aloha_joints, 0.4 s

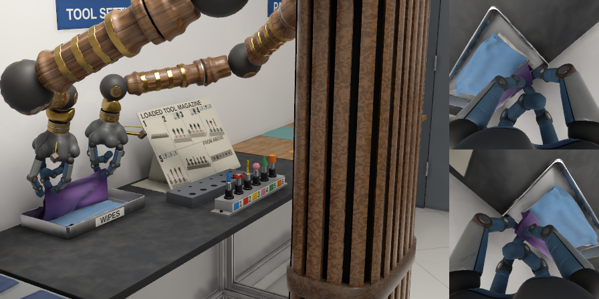R joints 37 61 -95 86 50 -75 -35, 774 -149 110, 24 -1 -97, 2 100 0, 0, tips 0 -39 179, 10 0 177, 0 -26 113, -9 0 177. L joints 26 64 -95 81 52 -74 -30, 776 55 114, 24 0 -97, 2 100 0, 0, tips 0 40 179, 9 0 177, 0 26 113, -10 0 177. Torso joints 545. Base. Camera -542 1242 648, 51 -83 -24, -85 -52 0
[0.459, 1.113, -1.667, 1.418, 0.911, -1.289, -0.531, 0.00, 0.000, 0.040, 0.179, 0.009, 0.000, 0.177, 0.000, 0.026, 0.113, -0.010, 0.000, 0.177, 0.647, 1.071, -1.662, 1.494, 0.869, -1.306, -0.608, 0.00, 0.000, -0.039, 0.179, 0.010, 0.000, 0.177, 0.000, -0.026, 0.113, -0.009, 0.000, 0.177, 0.545, 0.000, 0.000, 0.000]

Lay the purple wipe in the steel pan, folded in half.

[0.446, 1.092, -1.656, 1.377, 0.983, -1.321, -0.577, 0.00, 0.000, 0.040, 0.179, 0.001, 0.000, 0.172, 0.000, 0.026, 0.113, -0.001, 0.000, 0.172, 0.634, 1.057, -1.657, 1.460, 0.937, -1.348, -0.643, 0.00, 0.000, -0.040, 0.179, 0.002, 0.000, 0.173, 0.000, -0.026, 0.113, -0.001, 0.000, 0.173, 0.545, 0.000, 0.000, 0.000]
